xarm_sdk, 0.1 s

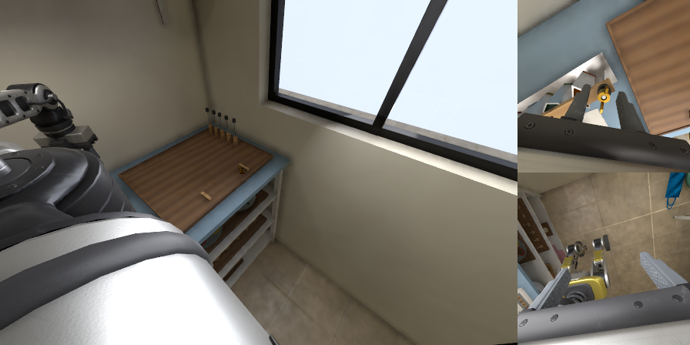R 249 -205 406, 0 0 -100, 0 -100 0, 110. L 59 737 157, 0 1 -100, 82 -57 0, 42. Base. Head 43 44. Camera 100 57 538, 53 49 -69, 68 -73 0
right.set_servo_cartesian([248.8, -204.6, 406.5, -180.0, 0.0, 0.0])
right.set_gripper_position(850)
left.set_servo_cartesian([58.7, 737.0, 157.2, -179.8, -0.5, 55.5])
left.set_gripper_position(324)
base.move(0.0, 0.0, 0.0)
head.move(43.0, 43.6)

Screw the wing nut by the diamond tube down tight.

right.set_servo_cartesian([248.7, -204.9, 406.3, -180.0, 0.0, 0.0])
left.set_servo_cartesian([59.4, 736.3, 159.2, -179.8, -0.5, 55.5])
base.move(-0.1, 0.0, 0.0)
